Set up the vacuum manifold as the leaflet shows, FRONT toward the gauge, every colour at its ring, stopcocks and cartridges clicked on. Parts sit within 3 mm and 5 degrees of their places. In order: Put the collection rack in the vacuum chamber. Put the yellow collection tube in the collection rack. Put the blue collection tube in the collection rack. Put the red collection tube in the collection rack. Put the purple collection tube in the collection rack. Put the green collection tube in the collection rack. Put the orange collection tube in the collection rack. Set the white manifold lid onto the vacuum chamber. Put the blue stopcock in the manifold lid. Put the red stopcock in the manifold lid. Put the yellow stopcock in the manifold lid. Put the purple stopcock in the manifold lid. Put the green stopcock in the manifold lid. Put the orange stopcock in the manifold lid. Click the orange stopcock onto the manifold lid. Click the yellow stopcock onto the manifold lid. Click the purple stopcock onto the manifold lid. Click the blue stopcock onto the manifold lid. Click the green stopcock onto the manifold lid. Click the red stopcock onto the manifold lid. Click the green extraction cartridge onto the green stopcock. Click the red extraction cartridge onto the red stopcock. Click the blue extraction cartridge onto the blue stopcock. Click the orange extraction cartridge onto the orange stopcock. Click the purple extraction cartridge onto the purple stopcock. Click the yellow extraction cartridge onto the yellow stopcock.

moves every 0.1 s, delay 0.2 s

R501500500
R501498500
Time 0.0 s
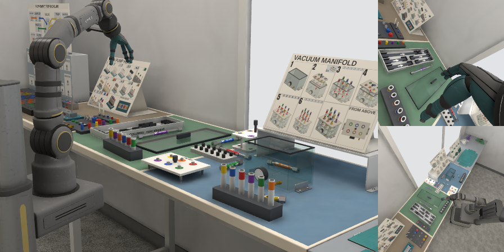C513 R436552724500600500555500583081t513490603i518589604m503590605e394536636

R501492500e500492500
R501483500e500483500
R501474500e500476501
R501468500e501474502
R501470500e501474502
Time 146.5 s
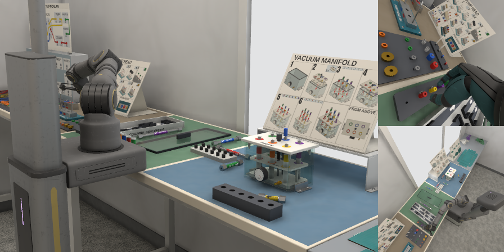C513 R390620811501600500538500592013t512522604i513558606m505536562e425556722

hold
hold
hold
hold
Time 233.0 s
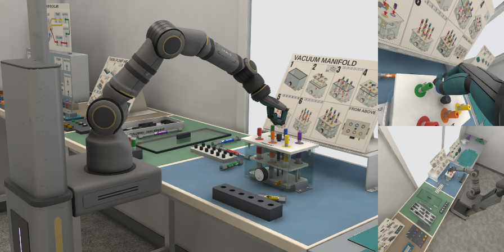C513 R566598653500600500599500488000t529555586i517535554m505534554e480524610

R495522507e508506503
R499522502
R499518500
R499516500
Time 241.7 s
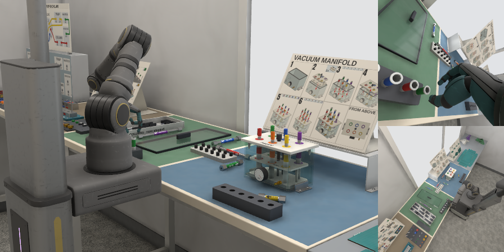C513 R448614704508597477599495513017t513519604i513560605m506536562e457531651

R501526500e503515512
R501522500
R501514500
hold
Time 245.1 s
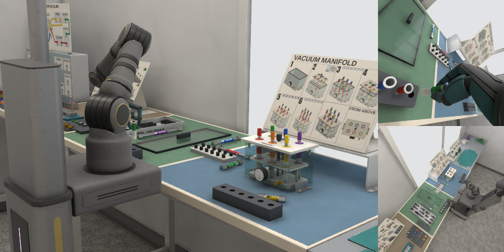C513 R452606703508597477599495513004t513527604i513550605m506537553e458527646

R572472472
R576477470
R577478469
R577478469
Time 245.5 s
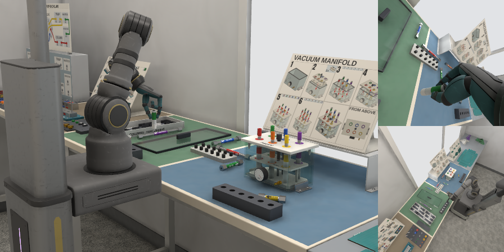C513 R474596694508597477599495513004t513527604i513550605m506537553e458517629

R578478469
R577478470
R578478470
R578478470
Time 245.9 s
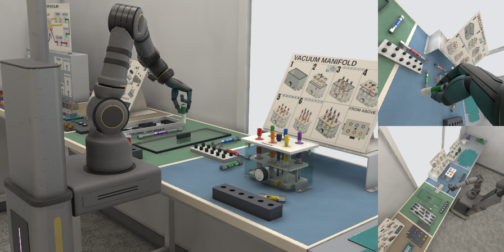C513 R500588683507597477599496513004t513527604i513550605m506537553e453512618

R578478469
R578479469499500499500e522504492
R577479469e529507492
R578479469
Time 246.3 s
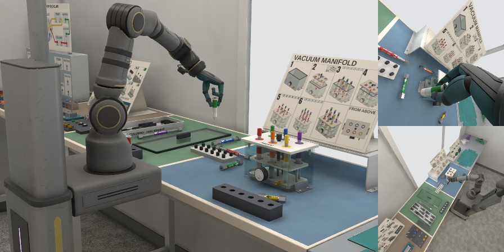C513 R527581672507597477599496513004t513527604i513550605m506537553e456513615

R576481470
R573484471
R563495475
R549509481
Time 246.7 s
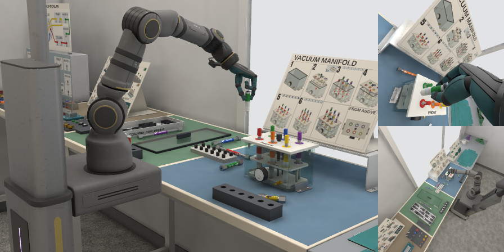C513 R553574662507597476599495513004t513527604i513550605m506537553e468517612

R532520488t503513496
R517524493
R507520497
R501512499
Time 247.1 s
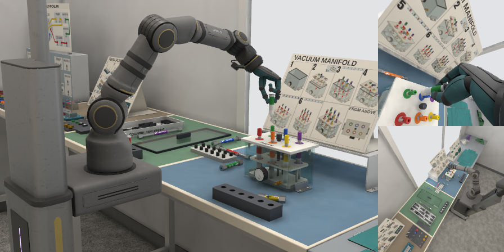C513 R566579656508597476599495513004t514527604i513550605m506537553e477522612

hold
hold
hold
hold
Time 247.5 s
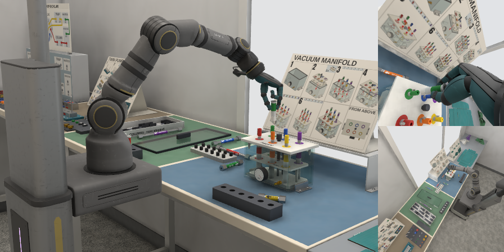C513 R566582656508597476599495513004t514527604i513550605m506537553e477522612

Rt500513496
R500500501
hold
hold
R500500500
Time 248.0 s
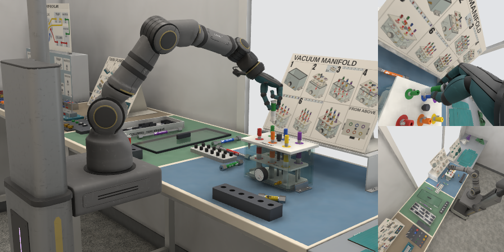C513 R566582656508597476599495513004t514527604i513550605m506537553e477522612

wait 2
R500502500500500501500
R500504500
R500504500
R500504500
R500503500
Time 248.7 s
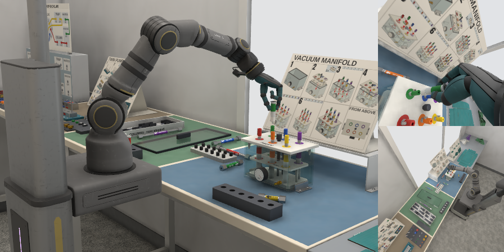C513 R566583656507597476599496513004t513527604i513550605m506537553e477522612

R500503500
R501503500
R501503500
R501505500
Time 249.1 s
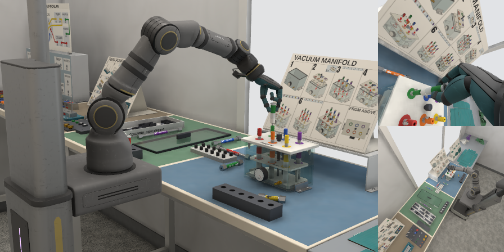C513 R566584656507597476599496513004t513527604i513550605m506537553e478522612

R500506499
hold
hold
R501504500
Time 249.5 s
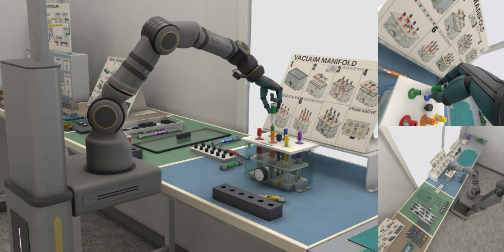C513 R566585656508597476599495513004t513527604i513550605m506537553e478522612

hold
hold
hold
R500508500
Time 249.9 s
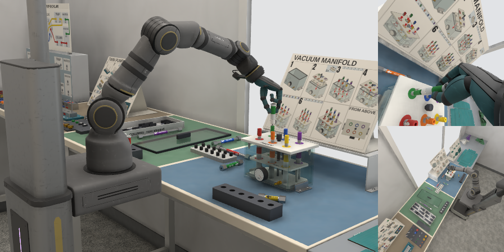C513 R566585656508597476599495513004t512527604i513550605m506537553e478523612

R500512500
R500515500
R501515500t504512496
R501513499
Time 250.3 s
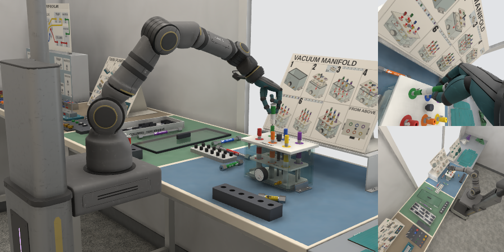C513 R566586656508597476599495513004t512527604i513550605m506538552e478523613

hold
Rt501512496i502487495
hold
hold
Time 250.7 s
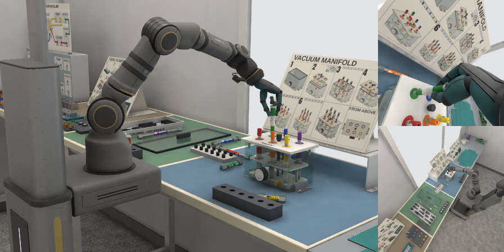C513 R566587656508597476599495513004t512526604i513549605m506538552e478523613

R500506500
R500502499
R500500499
R500498499t501509498i501490497
R500498500t500503499i500497499
R500498500t500499500i500501500
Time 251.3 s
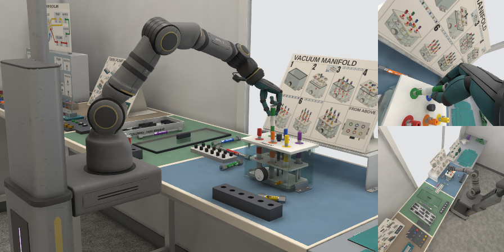C513 R566587656508597476599495513004t512527604i513549605m506537553e478523613

R500497500t500499500
R500496500t500498500i500501500
R501495499t500498500i500502500
R501493499t500495500i500507500m500500501
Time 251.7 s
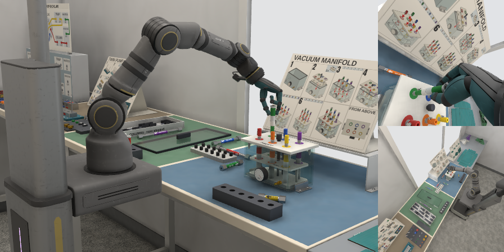C513 R566586656507597476599496513007t512525604i513552605m506537553e478523613

R500486500m500498503e500499496
R500478501t501499500i500503500m499499507
R497469503t501498501i500503500m499500507
R492466506m500500505
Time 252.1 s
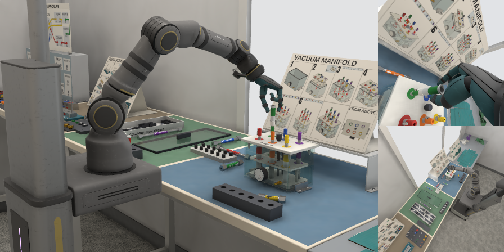C513 R566582656507597476599496513014t512521604i513558605m506536556e478522612

R481471515t500498500m500500502
R469482525t500499500m500500502
R455496535
R445507540
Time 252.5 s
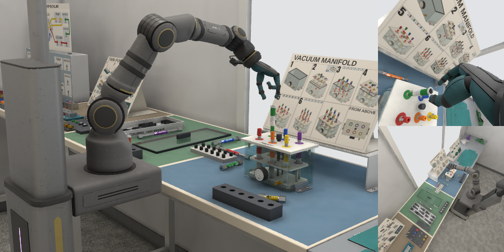C513 R561572661507597476599496513016t513519604i513560605m505536561e474520613

R438514543
R435517543
R433518541e487497512
R433518540e491499512
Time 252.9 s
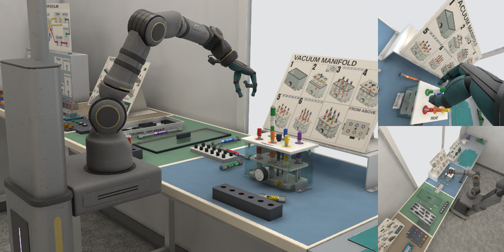C513 R541575675508597476599495513017t513518605i513560605m505536562e467517617

R432517537e493501514
R431517536
R429517534
R428518531
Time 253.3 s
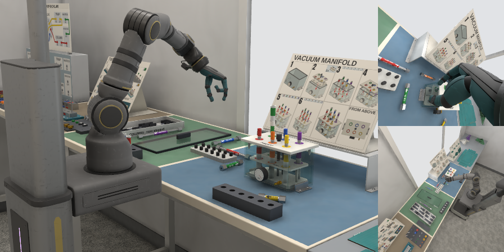C513 R518581689508597476599495513017t513518605i513560605m505536562e464517622

R427518529
R427518527
R426518524e496511529
R426517521e495514531
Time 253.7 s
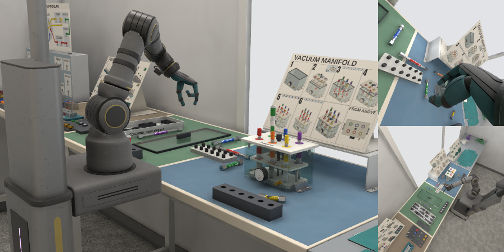C513 R493588700508597476599495513017t513518605i513560605m505536562e462519631

R425517519e491516533
R424518516e487518534
R425521514501500500500e483520535
R429525511
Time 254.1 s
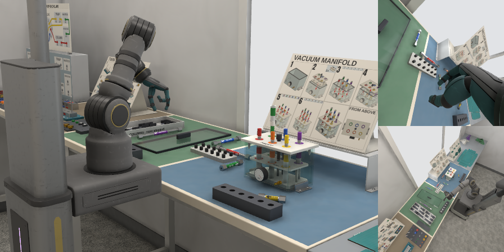C513 R467594708508597476599495513017t513518605i513560605m505536562e459524642

R443533507
R460538504
R478535501
R491528500
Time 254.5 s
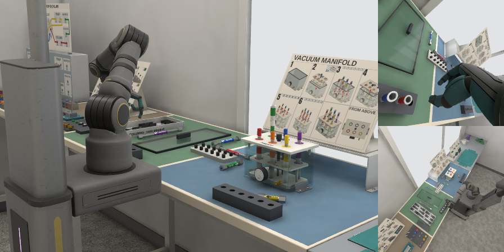C513 R446604712508597477599495513017t513518605i513560605m505536562e453532653

R498517499
hold
hold
hold
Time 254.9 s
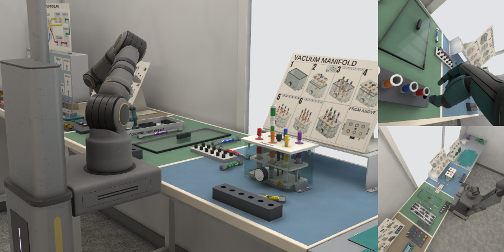C513 R443612712508597477599495513017t513518605i513560605m505536562e452535656

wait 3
R502499500
hold
hold
R501499499
R501499499
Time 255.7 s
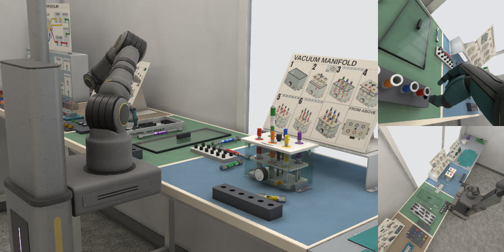C513 R443612712508597477599495513017t513518605i513560605m505536562e453535656

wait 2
R501507499
R501515500
R501523500
R501527500e502514510
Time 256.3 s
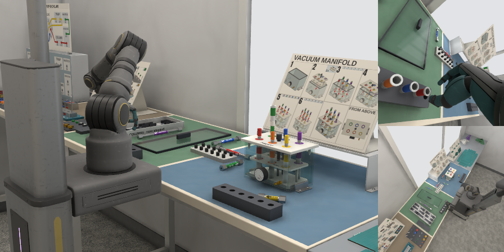C513 R443614712508597477599495513017t513518605i513560605m505536562e453536657

R501526499e503514510
R501522499
R501513500
hold
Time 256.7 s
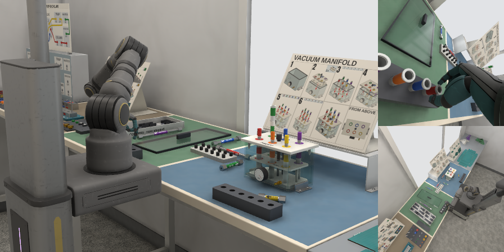C513 R443623712508597477599495513017t513518605i513560605m505536562e453540660

R501501500
R501500499t500504500i500497500
Rt500506500i500495500
Ri500495500
Rt500505500i500495500
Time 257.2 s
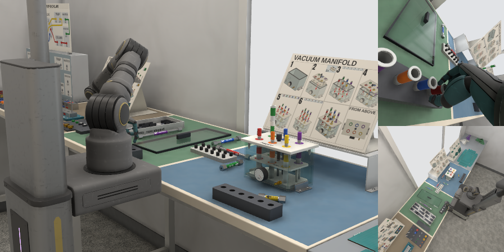C513 R443624712508597477599495513015t513520605i513559605m505536562e453541660

Rt500504500i500495500
Rt500505500i500495500
Rt500505500i500494500
Rt500503499i500496499
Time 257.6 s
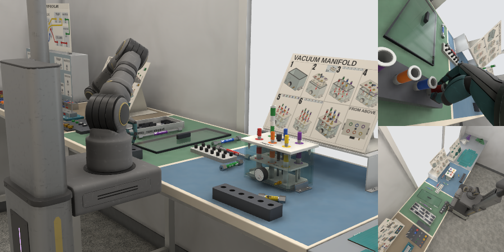C513 R443624712508597477599495513006t513526605i513553606m505536562e453541660

Rt500508497i501492497m500500499
Rt501513495i502487495m500500497
R501499500t501514495i502487495
R500493500t501514495i502487495m500500497
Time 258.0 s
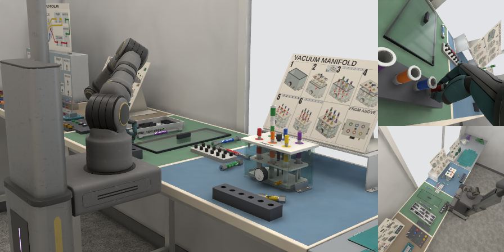C513 R443624712508597477599495513004t513527605i513551605m505536561e453541660

R500486499m500500497
R501478499
R501474499t502513496m500500497
R501475500
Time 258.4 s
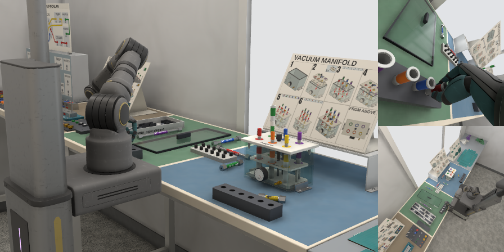C513 R443622712508597477599495513003t512528604i513550605m505537558e453539659

R501480500
Rm500500498
R501495499
hold
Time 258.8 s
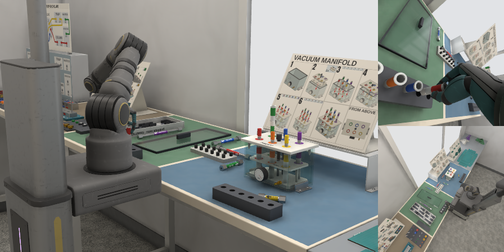C513 R443614712508597477599495513003t513528604i513550605m505537555e453536657

Rm500501499
hold
hold
R502489499
R507478496
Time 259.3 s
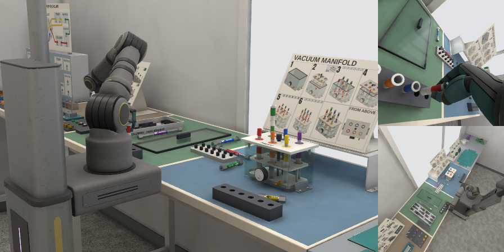C513 R443613712508597477599495513004t513528604i513550605m506538553e453535657

R520467489
R536463480e515471466
R552465471e517466454
R564470464499500499500e513465446
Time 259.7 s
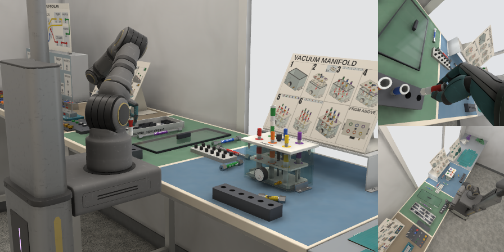C513 R449604709508597477599495513004t513528604i513550605m506538553e455529650

R570475460e504467442
R572477458e493470442
R573478458
R573478458
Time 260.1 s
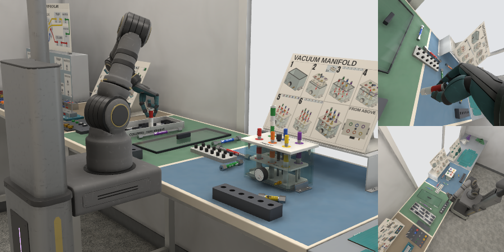C513 R471595696508597477599495513004t513528604i513550605m506538553e457517631

R573478459500500499500
R572478459
R572478459
R573478459
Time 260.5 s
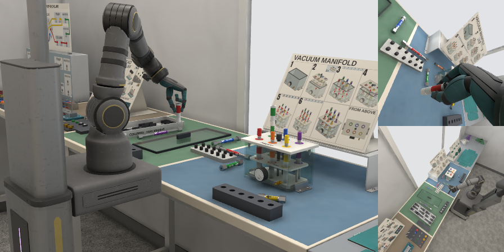C513 R495587681509597477599494513004t513528604i513550605m506538553e447511617

R573478459500500499500
R573478459
R573479458
R573479459
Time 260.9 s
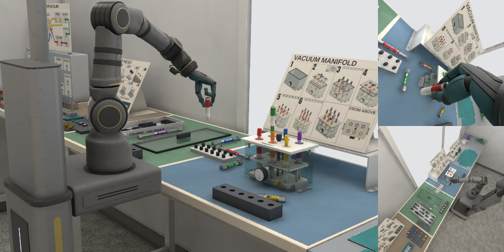C513 R520580667509597477599494513004t513528604i513550605m506538553e444511613

R571483460
R566488462500500498500
R553502469
R539514477
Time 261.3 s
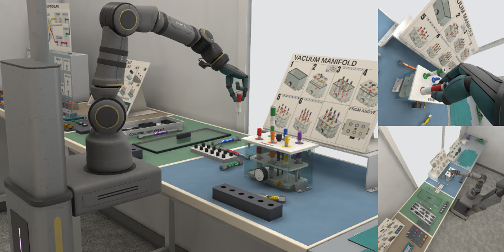C513 R544574653509597477599494513004t513528604i513550605m506538553e452512612

R523522488
R511523494
R503517498
R500509500
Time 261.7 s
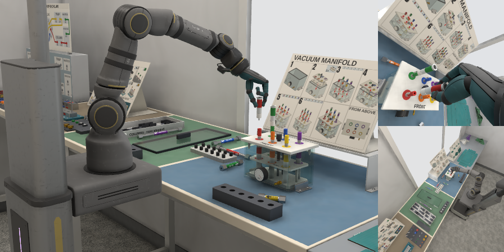C513 R554580647510597477599493513004t513528604i513550605m506538553e460513611

hold
hold
hold
hold
hold
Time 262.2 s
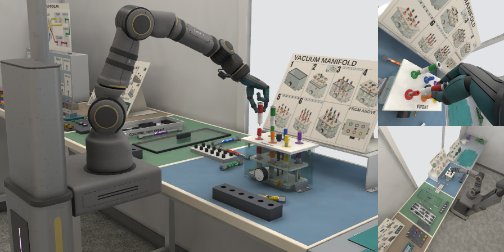C513 R554582647511597477599492513004t513528604i513550605m506538553e460514612

hold
R500500500
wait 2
R500502500
R500505500499500501500
R500505500
R500504500
R500503500
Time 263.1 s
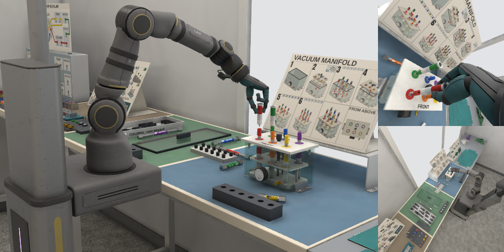C513 R554583647510597476599493513004t513528604i513550605m506538553e461514612

R500503500
R501503500
R501503500
R501505499
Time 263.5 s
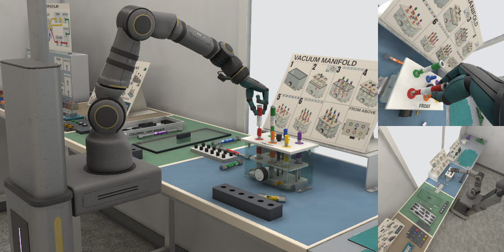C513 R554584647510597476599493513004t513528604i513550605m506538553e461514612

R500506499
hold
hold
hold
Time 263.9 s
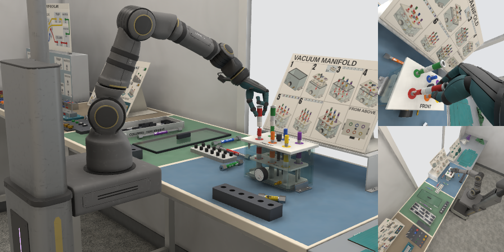C513 R553585647510597476599493513004t513528604i513550605m506538553e461514612

R502507500
R502511500
R502514499
R502516499e507503498
Re506502497
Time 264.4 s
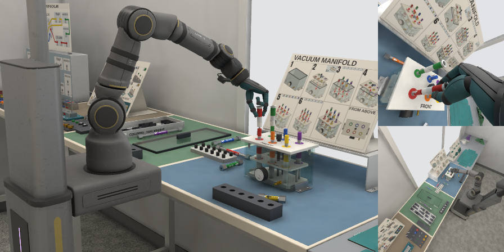C513 R554586647511597476599492513003t512528604i513550605m506538553e462514612

hold
hold
hold
R500507500
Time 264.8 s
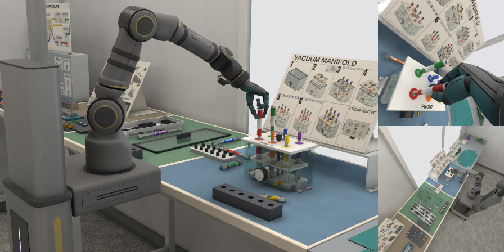C513 R554587647511597476599492513004t512528604i513550605m506538553e463514611

R500503499
R501501499
R501499499t502510497i502490497
R501499500t501503499i501497499
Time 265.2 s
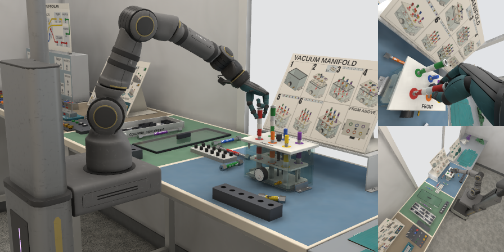C513 R554587647510597476599493513004t512528604i513550605m506538553e462514611

R501499500t500499500i500501500
R501498500t500499500
R500497500t500498500i500501500
R500495500t500498500i500502500
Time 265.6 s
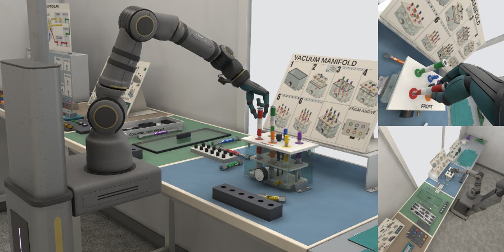C513 R554586647510597476599493513006t512526604i513552605m506538553e462514611

R500493500t500494500i500506500m500500501
R501486499m500500503
R500477500t501498500i500502500m500500505
R498468504t501497500i500503500m500500505
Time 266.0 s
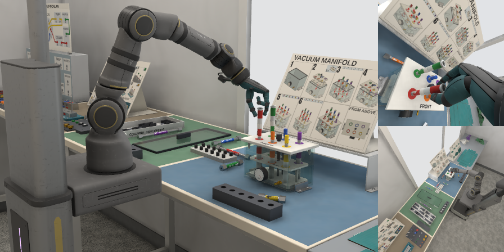C513 R554584647510597476599493513013t512521604i513557605m506538554e461514611

R494464512m500500505
R486472526500498500500m500500502
R478484540m500499503
R468498554500497500500
